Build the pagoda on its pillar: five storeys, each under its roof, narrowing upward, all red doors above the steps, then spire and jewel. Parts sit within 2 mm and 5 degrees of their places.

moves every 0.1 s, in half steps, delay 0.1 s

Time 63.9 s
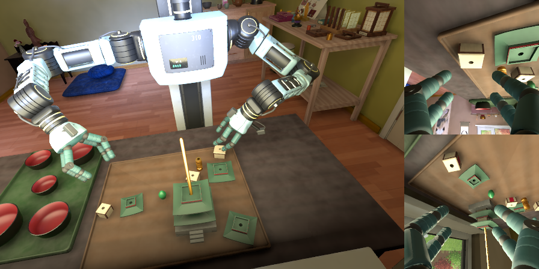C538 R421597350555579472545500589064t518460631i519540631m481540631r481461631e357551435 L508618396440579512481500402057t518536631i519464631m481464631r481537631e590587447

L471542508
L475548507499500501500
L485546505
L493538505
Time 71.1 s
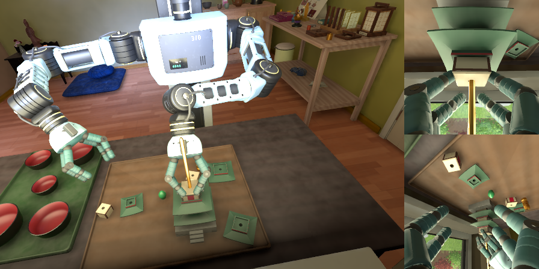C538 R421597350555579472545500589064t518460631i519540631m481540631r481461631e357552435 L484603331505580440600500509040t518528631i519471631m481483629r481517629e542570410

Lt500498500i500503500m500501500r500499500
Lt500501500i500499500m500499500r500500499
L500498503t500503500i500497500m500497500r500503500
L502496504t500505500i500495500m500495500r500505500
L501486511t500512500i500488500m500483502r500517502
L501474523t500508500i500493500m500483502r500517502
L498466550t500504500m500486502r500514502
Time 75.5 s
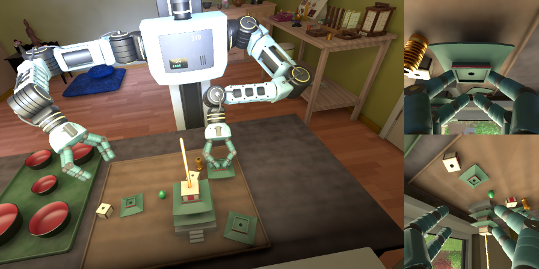C538 R421597350555579472545500589064t518460631i519540631m481540631r481461631e357551435 L505620371503579438600501506040t518527631i519471631m481489627r481511627e576584428

L497380494500502500500t500493499i500512498m500494503r500506503e494452468
L494374489500506500500t500494499i500510498m500494502r500506502
L492372485500508500500i500510498
L488372478499510499500t500494499i500509498m500497500r500503500
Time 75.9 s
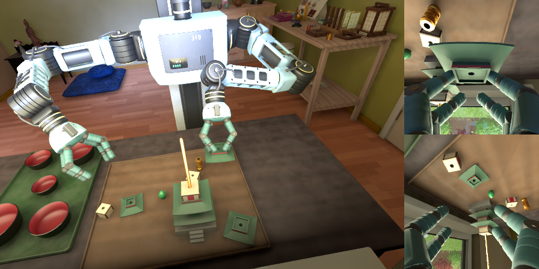C538 R421597350555579472545500589064t518460631i519540631m481540631r481461631e357551435 L504599369501579438600501503040t518528631i519471631m481483629r481517629e575575423

L485374472499512499500i500510498
L483374468500514500500t500493499i500512498m500501500r500499500
L483376465500514500500t500491498i500514497m500504499r500496499
L483376465499514501500i500515497
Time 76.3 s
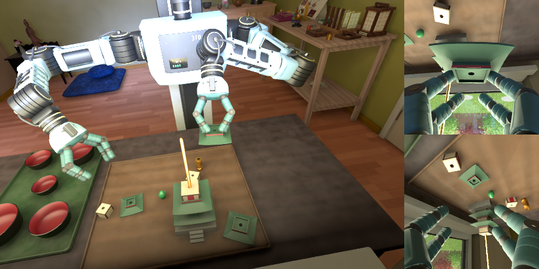C538 R421597350555579472545500589064t518460631i519540631m481540631r481461631e357551435 L501577363497579439600500495040t518528631i519471631m481483629r481517629e570565416

L480380463497516500500
L474388452497518500500i500514497m500501500r500499500
L466402436499518501500t500493498i500512497m500499500r500501500
L457428417499518501500t500493499i500511498m500497501r500503501
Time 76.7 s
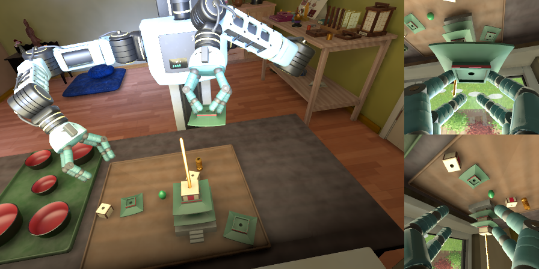C538 R421597350555579472545500589064t518460631i519540631m481540631r481461631e357551435 L496558355491579439599500485040t518528631i519471631m481485628r481515628e562554412

L450454403497518500500t500494499
L450480403497518500500
L453496412497514500500
L466504431497510500500t500493499i500512498m500501500r500499500
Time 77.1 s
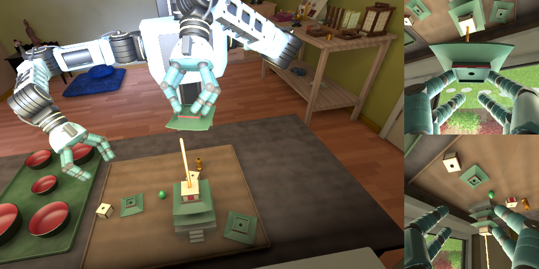C538 R420597350555579472545500589064t518460631i519540631m481540631r481461631e357551435 L487552338484580441597501475040t518528631i519471631m481483629r481517629e550547408

L477504452496508502500
L489504474
L497502489497502500500i500512497
Li500511498m500499500r500501500
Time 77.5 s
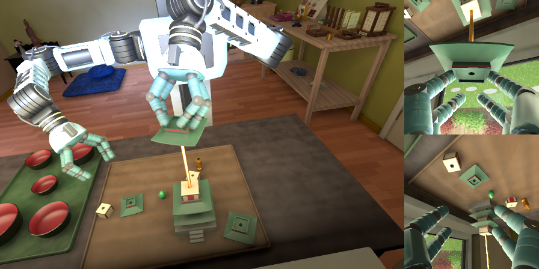C538 R421597350555579472545500589064t518460631i519540631m481540631r481461631e357551435 L483553332482579441596501471040t518528631i519471632m481484629r481516629e545546408

Lt500494499i500510498m500498500r500502500
Li500509498m500497501r500503501
L500500503
L500508503i500510498m500499500r500501500
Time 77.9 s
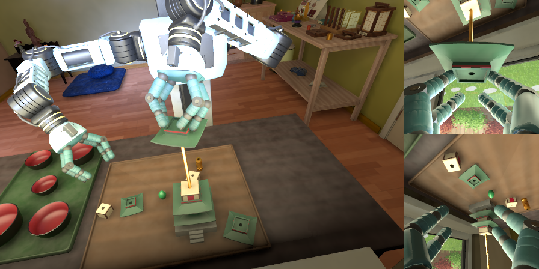C538 R420597350555579472545500589064t518460631i519540631m481540631r481461631e357551435 L483553331482579441596500471041t518528631i519471632m481482630r481518630e545546408

L497514503t500493498i500511497m500501499r500499499
L499522504m500502499r500498499
L500524503i500512497
L503530503t500492499i500514497m500503499r500497499
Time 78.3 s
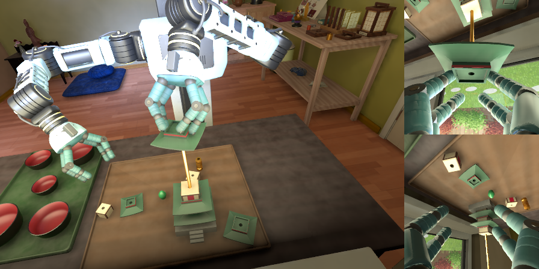C538 R420597350555579472545500589064t518460631i519540631m481540631r481461631e357551435 L483557332482579441596500471040t518528631i519471631m481483629r481517629e545548408

L503534503t500490498i500516496m500505499r500495499
L503550503
L501564501503498500500m500502499r500498499
L501574501501488501500t500492499i500514497m500499500r500501500
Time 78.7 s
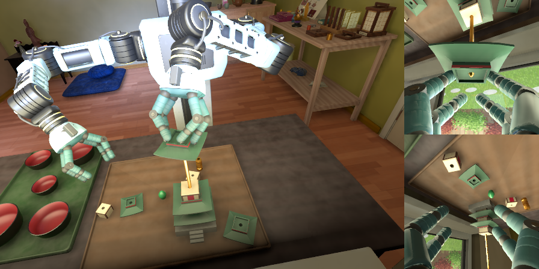C538 R421597350555579472545500589064t518460631i519540631m481540631r481461631e357551435 L483565331482579441596500472040t518528631i519471631m481487628r481513628e547553408

L503580503500478500500t500493499i500512497m500497501r500503501
L503580503500470500500t500494499i500511498m500496501r500504501
L503578503500466500500i500510498m500496501r500504501
L503576503500466500500m500496501r500504501e483524501
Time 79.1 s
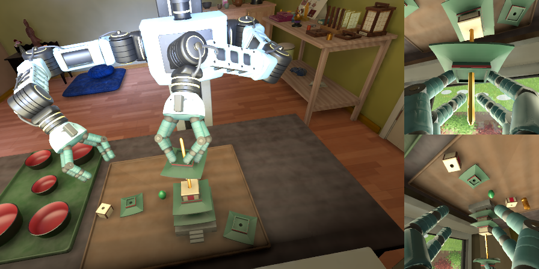C538 R421597350555579472545500589064t518460631i519540631m481540631r481461631e357551435 L483579331492579439599500487040t518528631i519471631m481484629r481516629e546559408

L503574503500466500500i500511498m500499501r500501501
L503568503500470500500t500492499i500513498m500502500r500498500
L503558503500476500500i500514497m500503499r500497499
L502546504500486500500
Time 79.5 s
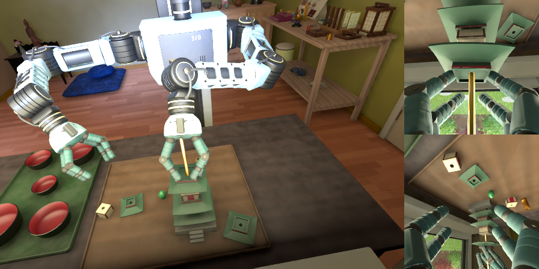C538 R421597350555579472545500589064t518460631i519540631m481540631r481461631e357551435 L484591331503579439600500505040t518528631i519472631m481483629r481517629e543563409

L502534504i500512498m500500499r500499500
L501524501t500493499i500510498m500498501r500502501
L501518501t500494499i500509498m500497501r500503501
L501512501i500508498m500497501r500504501
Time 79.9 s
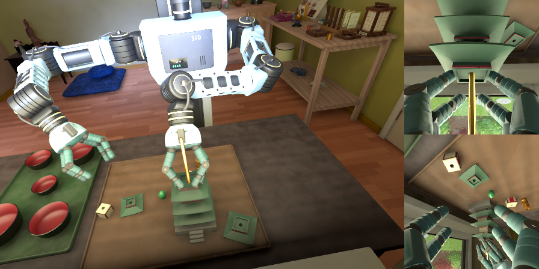C538 R421597350555579472545500589064t518460631i519540631m481540631r481461631e357551435 L484596331505579439600500508041t518528632i519471631m481483629r481517629e543566409

Lt500495499m500497501
hold
Lt500494499i500509498m500501500r500499500
Lt501492498i500511498r500498499
Lt500494498i500508498
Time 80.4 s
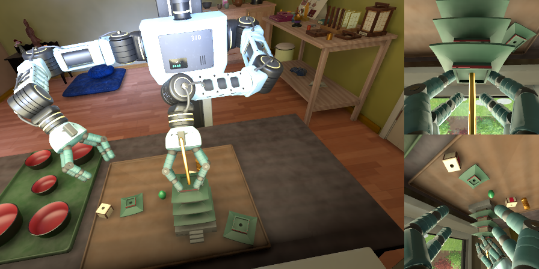C538 R421597350555579472545500589064t518460631i519540631m481540631r481461631e357551435 L484597331505579439600500508040t518528631i519472631m481481630r481519630e543566409

L501498501t500498500i500503500m500500499r500500499
Lt500502500i500499500m500498500r500503500
Lt500504500i500497500m500495500r500505501
L503496503t500505500i500495500m500493501r500507501
L503484503t500507500i500493500m500487501r500513501
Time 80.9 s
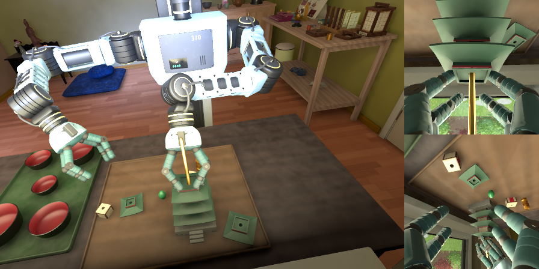C538 R421597350555579472545500589064t518460631i519540631m481540631r481461631e357551435 L484597331505579439600500508046t518531631i519469631m481479629r481521629e543566409

L502472504500506500500t500503500i500497500r500511501
L500466503500516500500m500491501r500509501
L500470503500528500500t500499500
L500478503499538501500t500499500
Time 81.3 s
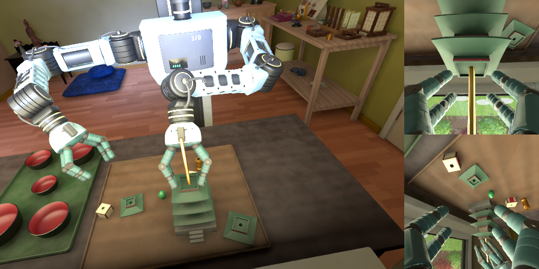C538 R420597350555579472545500589064t518460631i519540631m481540631r481461631e357551435 L484593331502579439600500503054t518535631i519465631m481468631r481532631e545565409

L500486503499544501500
L500492503500546500500
L500496503500548500500
L502498507500548500500
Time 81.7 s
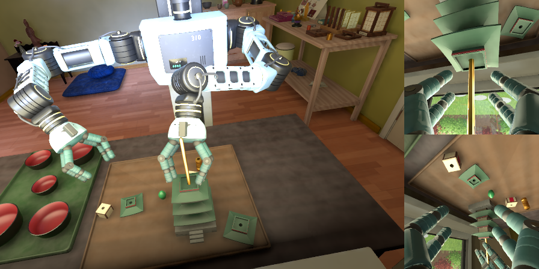C538 R421597350555579472545500589064t518460631i519540631m481540631r481461631e357551435 L483591331486579441597500477053t518535631i519465631m481467631r481534631e551565410

L506498514500548500500
L518496527500546500500
L532494545499544501500
L549496571499536501500
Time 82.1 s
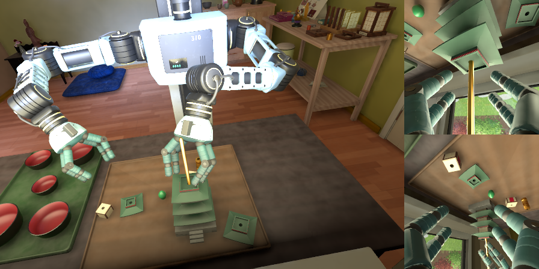C538 R420597350555579472545500589064t518460631i519540631m481540631r481461631e357551435 L484590334470579447587500451053t518535631i519465631m481466631r481534631e559567412

L557498592500528500500
L545504596500530500500
L525510585501538499500
L503518565503544500500
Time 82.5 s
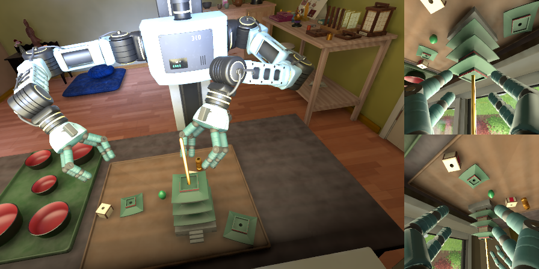C538 R421597350555579472545500589064t518460631i519540631m481540631r481461631e357551435 L492590349460578453576499435053t518535631i519465631m481466631r481534631e573571420

L489522547503546500500e519508515
L485528535501548501500
L486532528500548500500
L488536525500548500500
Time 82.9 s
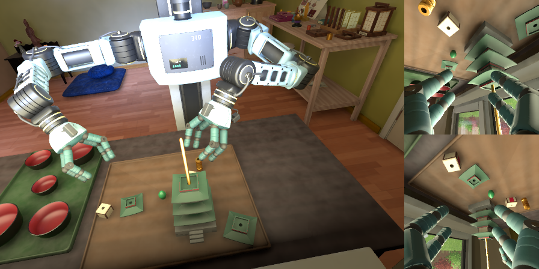C538 R420597350555579472545500589064t518460631i519540631m481540631r481461631e357552435 L490594357449579466555500416053t518535631i519465631m481466631r481534631e576573422

L490540520500548500500
L491542519500548500500
L492546517500548500500
L494548516500546500500
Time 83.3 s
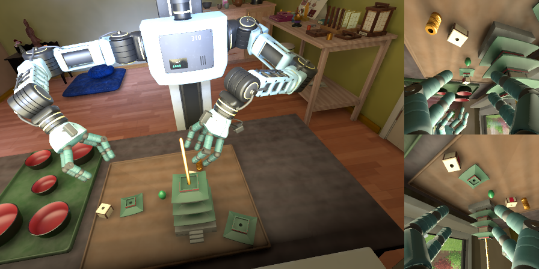C538 R421597350555579472545500589064t518460631i519540631m481540631r481461631e357552435 L488602361441579482528500404053t518535631i519465631m481466631r481534631e574576422

L494548513500546500500
L494550513500546500500
L494548513500546500500
L496544513500544500500
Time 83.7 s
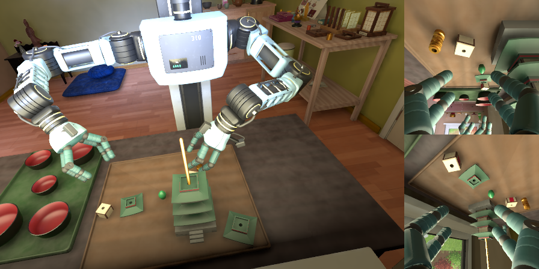C538 R421597350555579472545500589064t518460631i519540631m481540631r481461631e357552435 L486610363438579500501500400053t518535631i519465631m481466631r481534631e569579421

L498540511499538501500
L499530510499530501500
L499522507499522499500
L500512506499512499500
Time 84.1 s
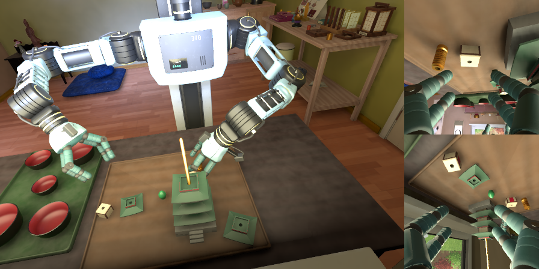C538 R421597350555579472545500589064t518460631i519540631m481540631r481461631e357552435 L485617365439578513479500402053t518535631i519465631m481466631r481534631e564580419

hold
hold
hold
L492512503m500501500
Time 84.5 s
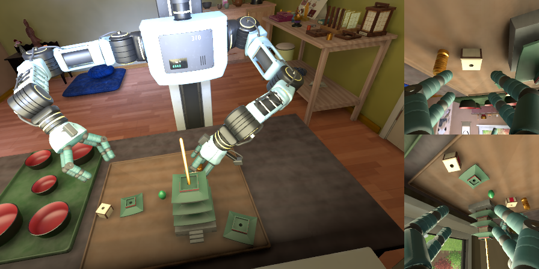C538 R421597350555579472545500589064t518460631i519540631m481540631r481461631e357552435 L485618365440579515475500403053t518535631i519465631m481466631r481534631e564580419

L483526506501500499500t500496499i500506499m500506499r500494499
L479540508t500497500i500504500m500502500r500497500
L483546506t500496499i500507499m500506499r500493499
L490542505t501500500i500501500m500500501r500500501
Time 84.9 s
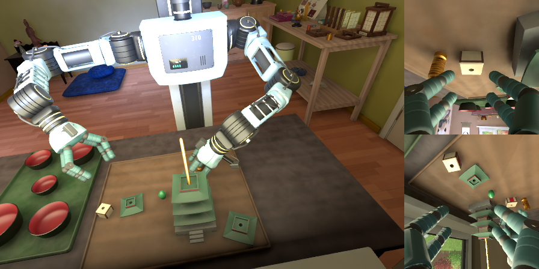C538 R420597350555579472545500589064t518460631i519540631m481540631r481461631e357552435 L482624366441579516475501403045t518531631i519470631m481470631r481530631e561583419

L497536503t501500500i500499500
Lt500500501
Lm500499500
hold
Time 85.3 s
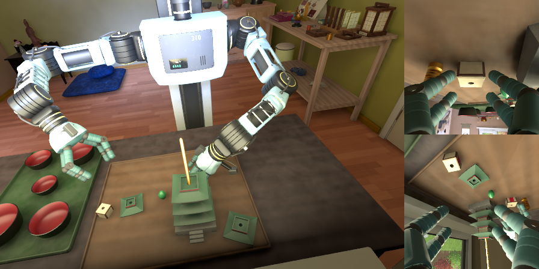C538 R421597350555579472545500589064t518460631i519540631m481540631r481461631e357552435 L482629366441579516475500403046t519531631i519469631m481469631r481531631e560584420

hold
L502502504t500495500i500510500m500505500r500495500
L500504503499502501500
Lt500494500i500505500m500505500r500494500
Lt500497500m500505500r500494500
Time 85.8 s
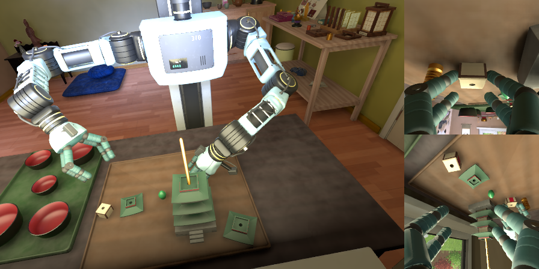C538 R421597350555579472545500589064t518460631i519540631m481540631r481461631e357552435 L482629366440579516474500403035t518527632i519476631m481474631r481527631e560585420

Lt500499500i500501500m500503500r500497500
L502498504t500495498i500509498m500506498r500494498
L502484504t500491497i500516496m500511496r500489496
L503466503t500488497i500519494m500515495r500485495e508482494
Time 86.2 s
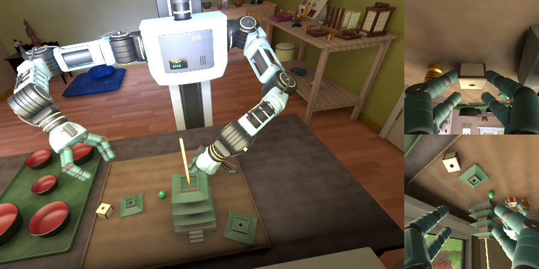C538 R421597350555579472545500589064t518460631i519540631m481540631r481461631e357552435 L481629367440579516474500403033t518525631i519476631m481480630r481520630e560585420

L501440499500496500500t500489497
L501418496500490500500t500488497i500519494
L501400490500478500500
L501390487500468500500
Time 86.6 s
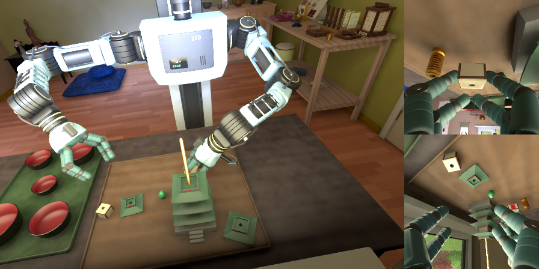C538 R421597350555579472545500589064t518460631i519540631m481540631r481461631e357551435 L481617366440579512480500402032t519525631i519476631m481491626r481509626e563580418

L501392482500460500500
L502398480499456501500
L500402479500456503500t500489498i500518495m500499501r500501501
L502404480500456503500e514456491
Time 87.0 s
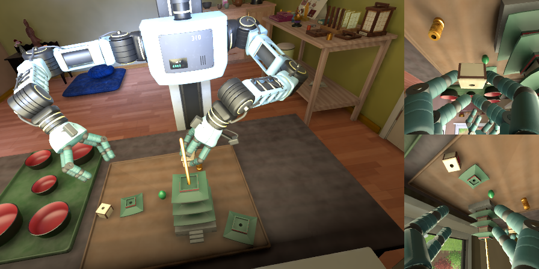C538 R421597350555579472545500589064t518460631i519540631m481540631r481461631e357551435 L481599361439579497505499400032t519525631i519476631m481491626r481508626e567574417

L502404480501456501500t500490498i500517495
L502404480500454500500i500516495m500498500r500502500
L502404480500454500500t500492498i500515496m500497501r500503501
L502404480499454501500i500513496m500496501r500504501
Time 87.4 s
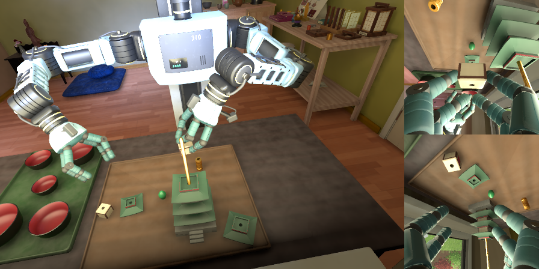C538 R421597350555579472545500589064t518460631i519540631m481540631r481461631e357551435 L482582357442579480532500405032t518525631i519476631m481489627r481510627e568565415

L502404480499456501500
L502406483499456501500
L502406483500456500500t500491498i500516495m500501500r500499500
L503410481500454500500t500490497i500517494m500503499r500497499
